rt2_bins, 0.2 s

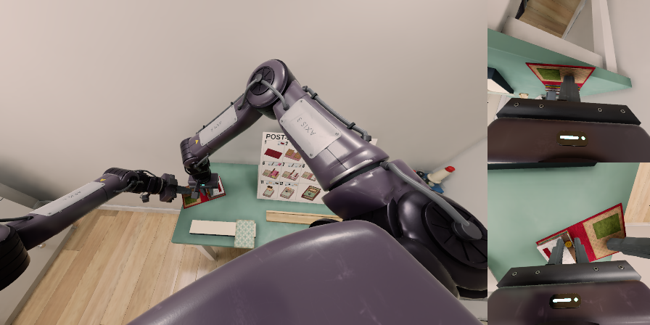R 496 -60 833, 0 1 -100, 47 88 1, 21. L 553 16 818, -11 -67 -74, 99 -16 0, 0. Base. Head -29 52. Camera 123 -35 1480, 54 -30 -79, -48 -88 0

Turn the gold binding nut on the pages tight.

0 128 128 129 128 128 129 255 128 128 128 128 128 128 252 128 128 128 128 128
